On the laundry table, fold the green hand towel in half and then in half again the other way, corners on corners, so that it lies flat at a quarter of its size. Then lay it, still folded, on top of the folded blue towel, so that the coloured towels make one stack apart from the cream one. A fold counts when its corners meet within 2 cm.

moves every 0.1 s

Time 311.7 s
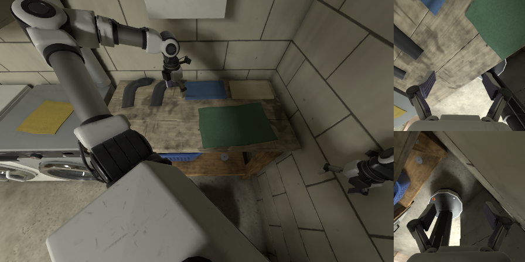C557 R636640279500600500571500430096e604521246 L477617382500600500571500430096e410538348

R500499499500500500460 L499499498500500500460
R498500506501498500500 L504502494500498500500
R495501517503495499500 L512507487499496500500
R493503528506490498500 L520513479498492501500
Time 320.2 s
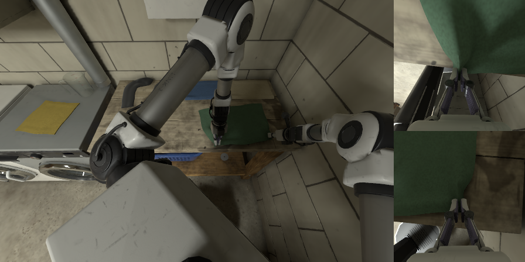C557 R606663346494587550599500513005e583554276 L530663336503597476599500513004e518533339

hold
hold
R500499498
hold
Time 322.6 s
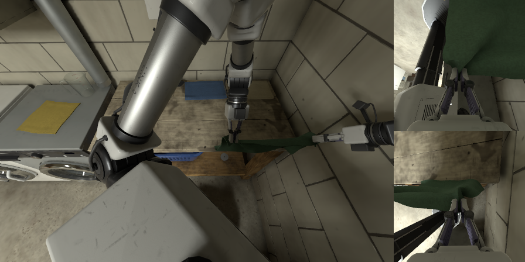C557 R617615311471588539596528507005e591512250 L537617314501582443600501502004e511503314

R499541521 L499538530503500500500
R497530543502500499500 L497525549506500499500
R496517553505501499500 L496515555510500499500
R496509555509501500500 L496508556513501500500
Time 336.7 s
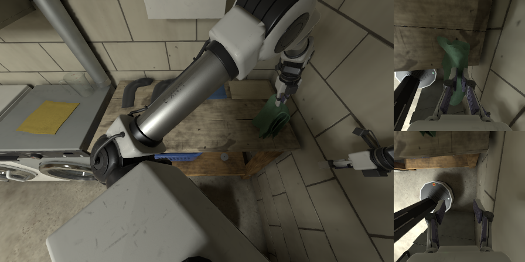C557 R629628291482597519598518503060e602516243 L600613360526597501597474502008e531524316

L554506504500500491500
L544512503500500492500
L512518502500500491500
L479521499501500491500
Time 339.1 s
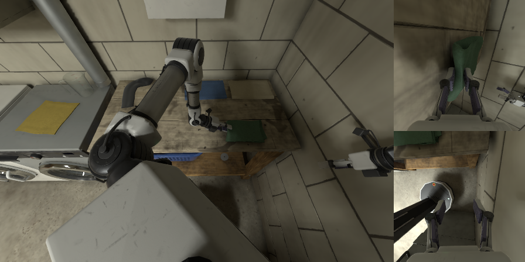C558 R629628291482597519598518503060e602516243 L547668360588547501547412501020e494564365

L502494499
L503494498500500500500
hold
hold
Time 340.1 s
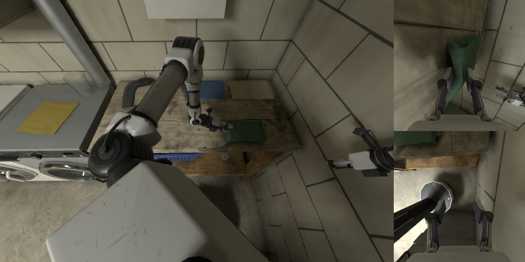C557 R629628291482597519598518503060e602516243 L548666360588547501547412501028e495562365

hold
L501496499500500500512
L501494499
L491493498
L478491498
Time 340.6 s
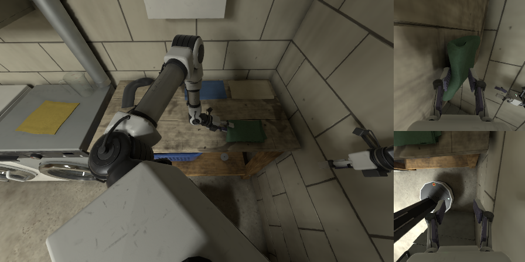C557 R629628291482597519598518503060e602516243 L547665360588547501547412501040e493561365

L470479498500500501500
L472466498500501503518
L484459497498502508500
L499460496496504514500
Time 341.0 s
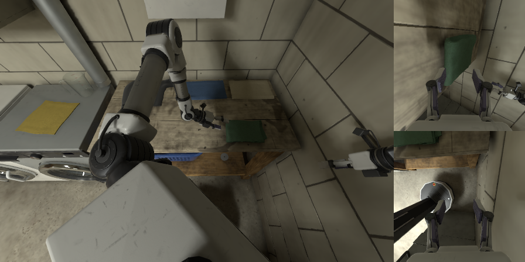C558 R629628291482597519598518503060e603516242 L538654359586550500550414501058e475550367

L513468496495505518500
L521476497494506520500
L525485498495506520500
L527490498495505520500
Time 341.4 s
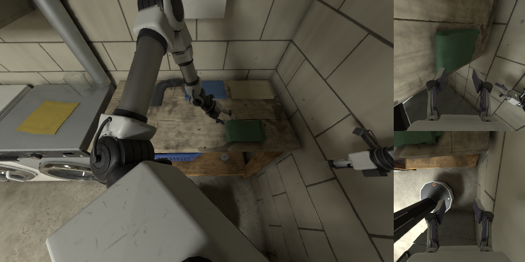C557 R629629291482597519598518503060e602517243 L544645359571570490570429503058e482532359

L530493497495505519500
L533494497495504519500
R499499498500500500500 L538495496498503519500
L542496495501501520500
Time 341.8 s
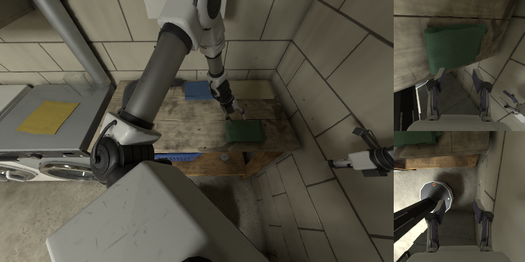C557 R629628291482597519598517503060e602516243 L557643358550585482586449502058e504525345

L541496494504500520500
L536498495505498519500
L530501496506498518500
L526506497506498518500
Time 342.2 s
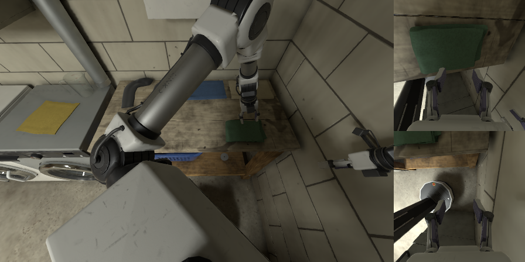C557 R629629291482597519598518503060e601516243 L571642357527596488596473500058e523527329

L524511498506498519500
L524516499507498519500
L525522500507498518500
L527525500506498516500
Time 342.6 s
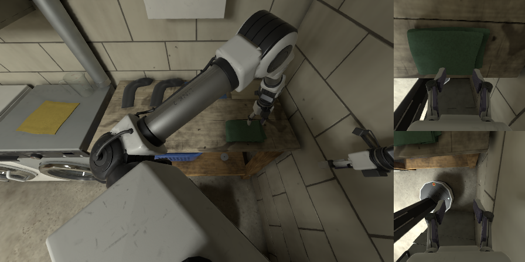C557 R629628291482597519598517503060e601516243 L582648356502600497600498500058e536539322

L524525499504498510500
L519521499
L510513499
hold
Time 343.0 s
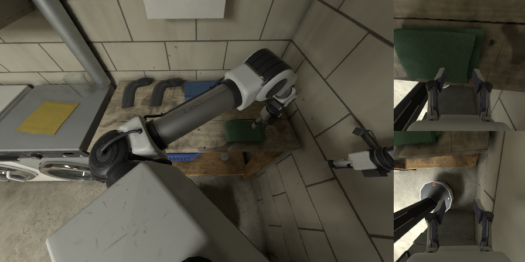C557 R629629291482597519598518503060e601516243 L589656356492600500600508502058e541553321

hold
hold
hold
hold
hold
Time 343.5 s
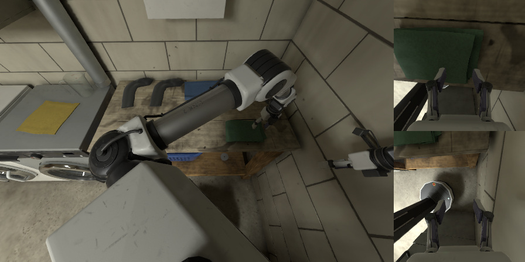C557 R629628291482597519598518503060e601516243 L590656356493600500600507502058e541553321

L498499501
hold
hold
hold
L500507498500501501503
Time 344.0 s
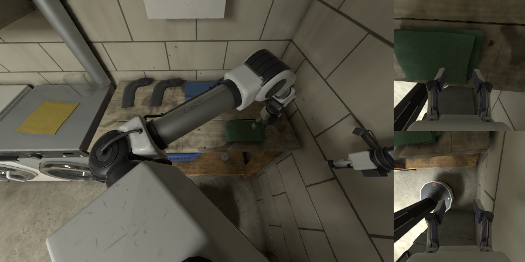C557 R629628291482597519598518503060e601516243 L590656356493600500600507502058e541554321

L501515497500501502500
L502522496
L501522498
L500519498
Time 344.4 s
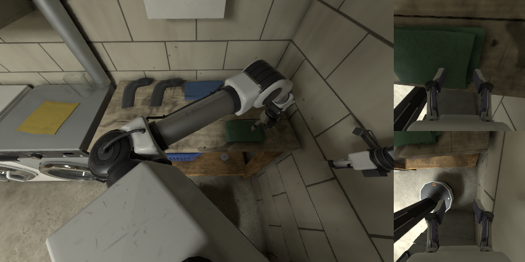C557 R629629291482597519598518503060e601516243 L591664355491600500600509501061e542561322

L498513499
L498508499
L498505500
hold
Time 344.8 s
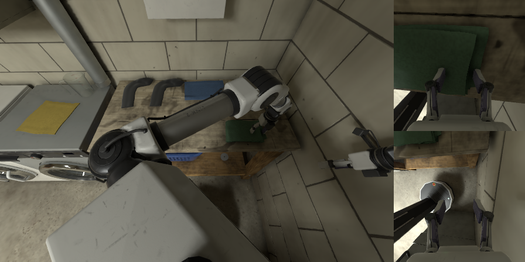C557 R629628291482597519598518503060e601516243 L591668355491600500600509501061e542564323

hold
hold
L498499499500500500493
L497498499500500500490
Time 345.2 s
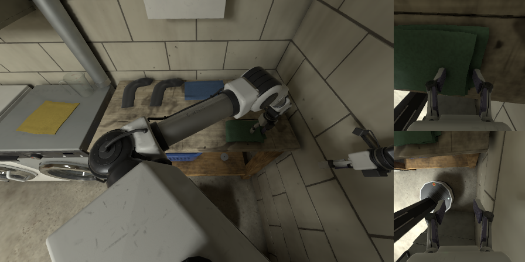C557 R629628291482597519598518503060e601516243 L591668355491600500600509501052e542565323

L496498499500500500490
L497498499500500499490
L498498499500500500490
L499497499500500500490
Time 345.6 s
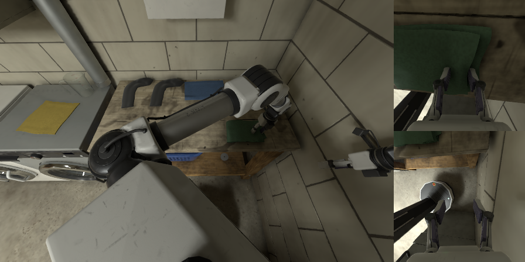C557 R629628291482597519598518503060e602516243 L590668355491600500600509501036e542563323

hold
L499498500
hold
L499498500500500499492
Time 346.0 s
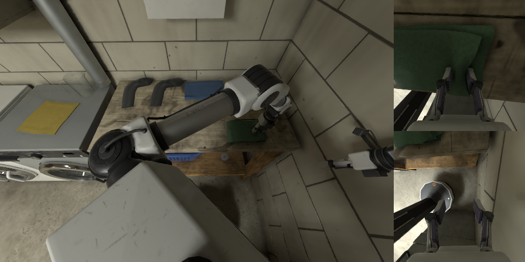C557 R629628291482597519598518503060e601516243 L590667355491600500600509501028e542563322

hold
L498499499500500500497
L498499499
L498499499500500500494
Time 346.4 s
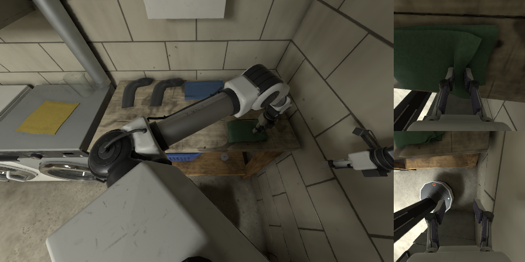C557 R629628291482597519598518503060e601516243 L590667355491600500600509501018e542563322

hold
hold
hold
L499499499500500500492
hold
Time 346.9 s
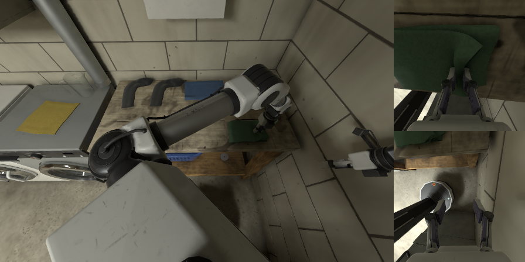C557 R629628291482597519598518503060e601516243 L590667355491600500600509501013e542563322

hold
L499499500
L500499500500500499493
L502499500
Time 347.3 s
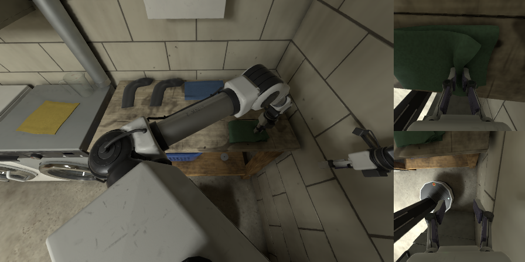C557 R629628291482597519598518503060e601516243 L590667355491600500600509501011e542563322

L503499500500500499494
L501499499500500500494
L499500499500500500495
hold
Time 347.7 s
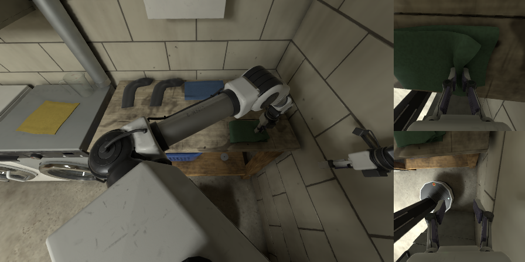C557 R629628291482597519598518503060e601516243 L591667355490600500600510501011e542564322

hold
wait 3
L497487499
L495475499500500499500
L490461500499500496500
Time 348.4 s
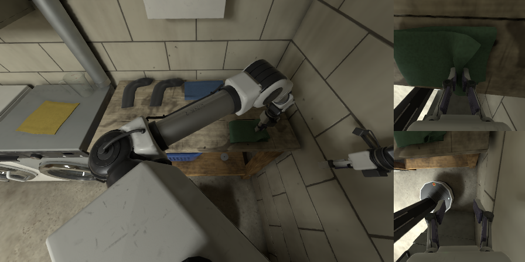C557 R629629291482597519598518503060e601516243 L590663355491600500600509501011e542559321

L485456499498500492500
L480455500496500487500
L477459500495500483500
L474465500494501481500
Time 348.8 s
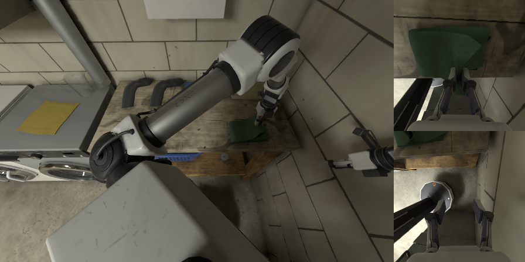C557 R629628291482597519598518503060e601516243 L583645355509599496600491501011e536538321

L473470500495501480500
L471475500495501481500
L468477500495501481500
L465480500495501481500
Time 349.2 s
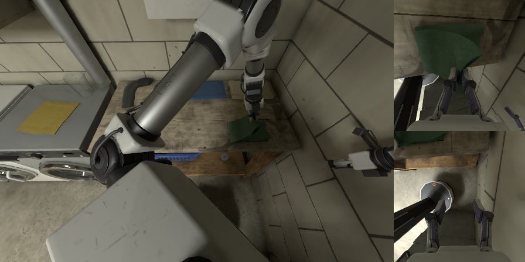C557 R629628291482597519598518503060e602516243 L572636355534593489594466501010e523523326

L460482499495501480500
L456486499496501482500
L452489498497501484500
L450495497499500485500
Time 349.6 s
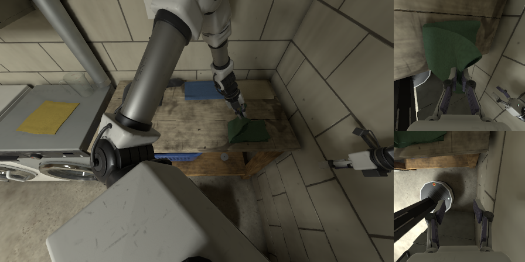C557 R629628291482597519598518503060e602516243 L555631355555582485583445502009e501516339

L449501496501499484500
L451508497503498483500
L453514497504498482500
L455519497504498482500
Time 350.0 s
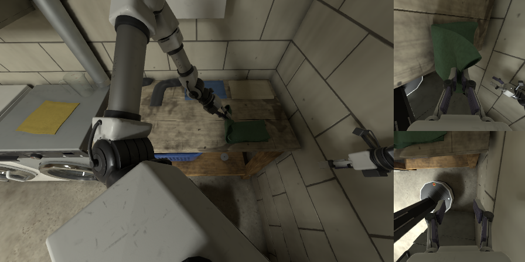C557 R629628291482597519598518503060e602516243 L537634354573568489568427502009e468523357

L457523497503497483500
L459528497503497486500
L461532496503497489500
L465536496503497491500
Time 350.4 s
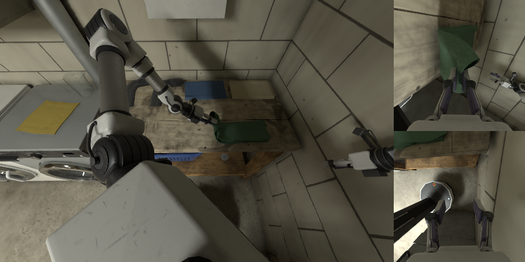C558 R629628291482597519598518503060e603516243 L522645354584553494553415502009e436548365

L469539496503496491500
L474541497503495491500
L477541497503496493500
L482536498502497496500
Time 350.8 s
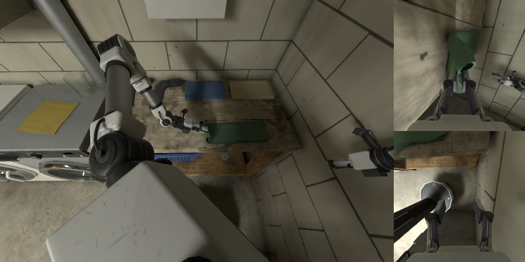C557 R629628291482597519598518503060e603517243 L512661353590544501544410501009e435564368

L487527498
L493515498
hold
hold
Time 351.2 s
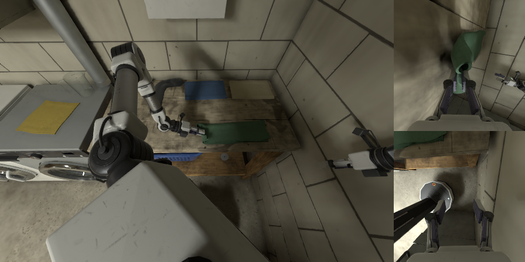C557 R629628291482597519598517503060e602516243 L509667353590544502543410502009e441570370

L500498499
hold
L500497499500500499515
L502494499
L503491499500500500527
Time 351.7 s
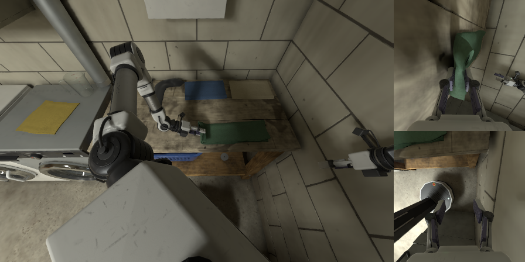C557 R629628291482597519598518503060e602517243 L509667353590543502543410502021e440569369

L505489499
L505489498500500500524
L505488498
L504489499500500500519
